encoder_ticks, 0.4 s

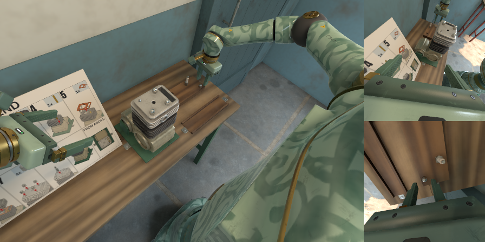R joints 85 52 -109 78 -111 72 -78, 507 -378 824, 0 0 -100, 100 -7 0, 34. L joints 45 53 -35 103 -99 80 -71, 489 184 1023, 15 -80 -59, -98 -19 1, 110. Torso joints 344. Base. Camera 177 209 1457, 30 -47 -83, -69 -71 15
3019,2635,805,2931,783,2868,1157,34,2565,2647,1653,3224,920,2957,1238,110,344,0,0,2048

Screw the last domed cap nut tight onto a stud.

2965,2609,816,2883,790,2816,1179,34,2564,2648,1653,3224,921,2957,1237,110,344,0,0,2048
